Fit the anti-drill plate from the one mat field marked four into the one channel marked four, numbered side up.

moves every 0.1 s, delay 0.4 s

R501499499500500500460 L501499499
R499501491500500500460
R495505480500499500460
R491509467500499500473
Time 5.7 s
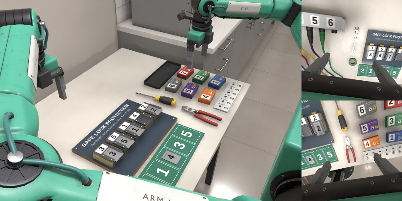C537 R544624476499600500557500582110e634583494 L432609383500600501556499583110e461566294

R489512456500499500500
R488514451500499500500e468496499
R488516450500498500500e466495498
R488517451e463497497
R488518452500499500500e461499496
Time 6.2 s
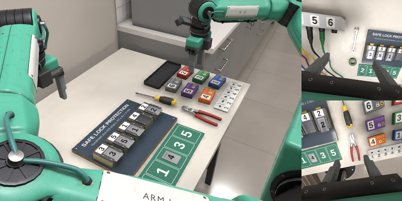C537 R540628463499600500556500583060e627583495 L432609383500600501556499583110e461566294

R488519452499499500500e460501495
R488521453499498500500e457503492
R489523454
R489525455500498500500
R490527457
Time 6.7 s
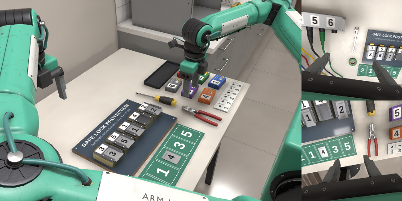C537 R534638438500600500554500584060e607581493 L432609383500600501556499583110e461566294

R490530459500499501500
R491534462500498501500e460515484
R492538466e463519484
R494539473499499500500e470523485
R497539481499499500500e478524488
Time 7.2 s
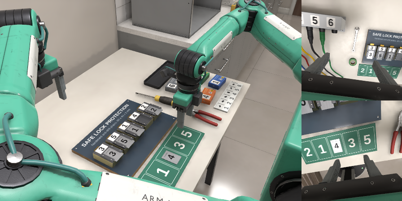C537 R527652414500600501551499586060e584585486 L432609383500600501556499583110e461566294

R499533489
R500524495500499501500
R501514498
R501505499
hold
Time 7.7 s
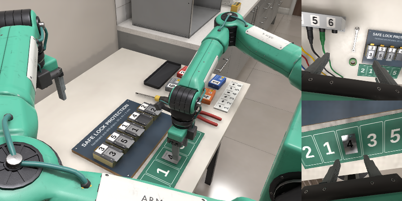C537 R524673402501600500549500587060e569596478 L432609383500600501556499583110e461566294

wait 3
R502499500
R502498500
hold
hold
R501500501
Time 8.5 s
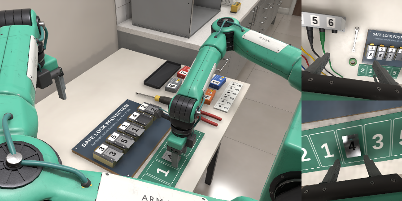C537 R524677401500600500549500587060e568598478 L432609383500600501556499583110e461566294

R502504503
R503508504
R503510503
R502509502
R501506501
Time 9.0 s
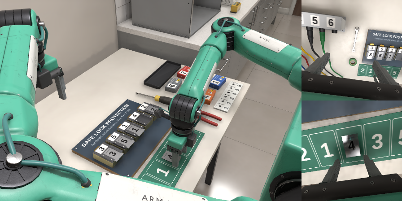C537 R524677402500600500549500587060e569598478 L432609383500600501556499583110e461566294

R501503501
R501501500
hold
R501500500500501500460
R501500500500501500460
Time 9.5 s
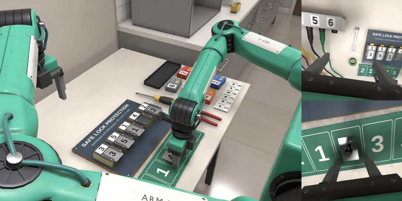C537 R524681403500600500549500587060e569601479 L432609383500600501556499583110e461566294

R501500500500500500460
R501501500500500500461
hold
hold
R501490500
R501478502
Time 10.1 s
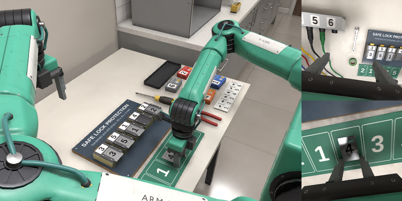C537 R524681403500600500550500587039e570601479 L432609383500600501556499583110e461566294

R500467510500498500500
R499465518500496500500
R496474529500495500500
R494486538500495500500
R492495543500495500500e525495512
R490500542500495500500
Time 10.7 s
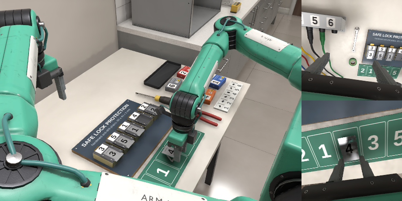C537 R524671406500600500548500588039e574594482 L432609383500600501556499583110e461566294

R487504537501496500500
R485506531501496500500
R486506522
R490505513
R495502505 L501499499
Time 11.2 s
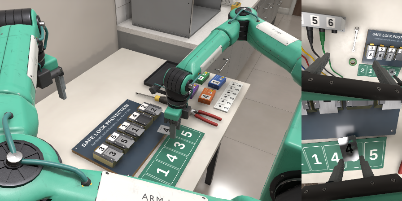C537 R520667426500600499539501592039e586592488 L432609383500600501556499583110e461566294

hold
hold
hold
hold
hold
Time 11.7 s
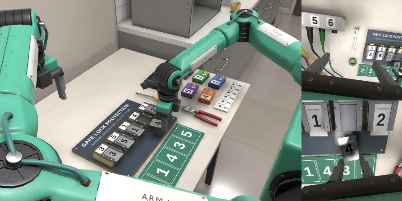C537 R514669435500600500537500593039e586594488 L432609383500600501556499583110e461566294

R499500500
R497501500500502501500
R496502500
R497502501500502500500
R497502502500501500500
R498502502
R500502501
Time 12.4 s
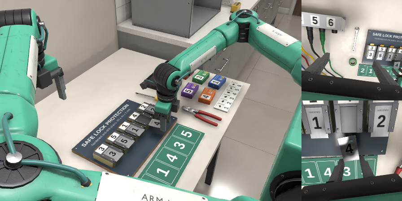C537 R513670435500600500539500592039e586595488 L432609383500600501556499583110e461566294

R501501501
R502500501
R503500502
R503500503500501500500
R501499502500504500500
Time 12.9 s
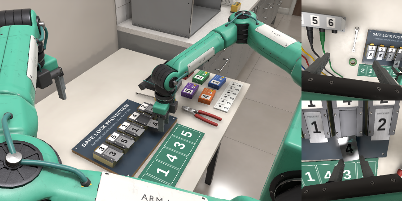C537 R512671436500600500539500592039e585595488 L432609383500600501556499583110e461566294

R499499499500507500500
R497499497500508500500
R496499498500508500500
R496499499500507500500
R495499500500505500500
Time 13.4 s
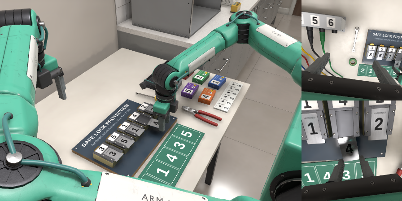C537 R512671436500600500544500590039e586596488 L432609383500600501556499583110e461566294

R495499501
R496499502
R496499502
R496499503
R496499503
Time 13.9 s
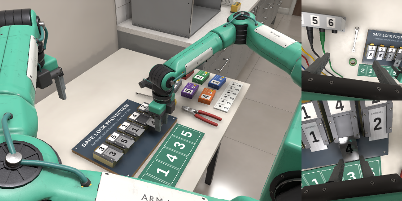C537 R509671436500600500553500585039e583596487 L432609383500600501556499583110e461566294

R496499503
R496499502
R496499502
R496499503e496498498
R496499503
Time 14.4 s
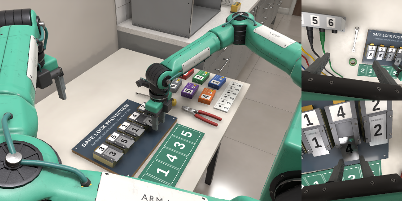C537 R506671438500600500553500585039e582596486 L432609383500600501556499583110e461566294

R496499503
R496499503
R495499503
R495499503501500501500
R496499503
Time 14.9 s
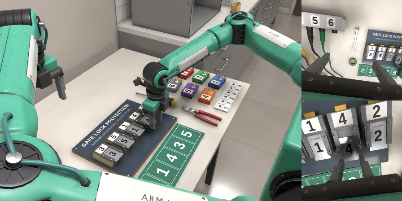C537 R504671439500600499553500585039e581596486 L432609383500600501556499583110e461566294

R496499503
R496499503
R497499502
hold
R498500502
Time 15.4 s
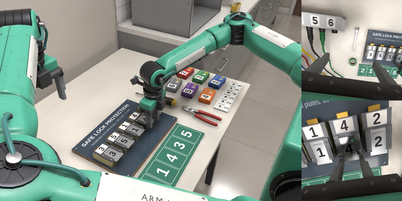C537 R501671441500600500553500585039e580596485 L432609383500600501556499583110e461566294

hold
hold
R499500501
R501500500500500501513
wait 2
R501498499501501500500
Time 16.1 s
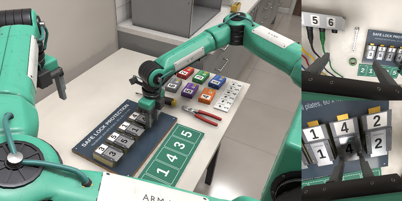C537 R501671441500600500553500585039e579596485 L432609383500600501556499583110e461566294

R502498499501501500508
R506496497500500500500
R511491494
R517479490
R520468488
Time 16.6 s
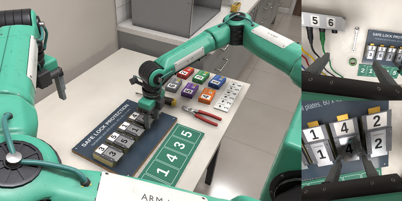C537 R501671441500600500554500584060e580596485 L432609383500600501556499583110e461566294

R521460487
R520460488e511478502
R515467491
R510477494
R505488497
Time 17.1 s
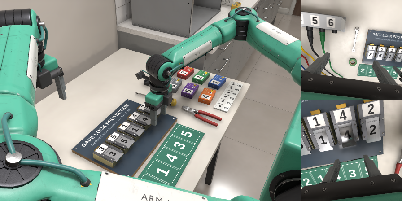C537 R509659436499600500553500585060e585590487 L432609383500600501556499583110e461566294

hold
hold
hold
hold
hold
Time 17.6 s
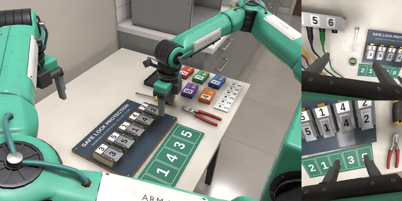C537 R514649434500600500553500585060e588584487 L432609383500600501556499583110e461566294

hold
hold
hold
hold
hold
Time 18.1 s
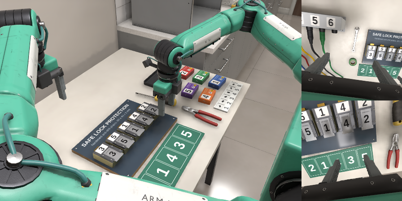C537 R514649434500600500553500585060e588584487 L432609383500600501556499583110e461566294

hold
hold
hold
hold
hold
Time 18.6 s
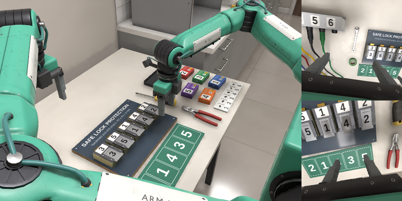C537 R514649434500600500553500585060e588584487 L432609383500600501556499583110e461566294

done
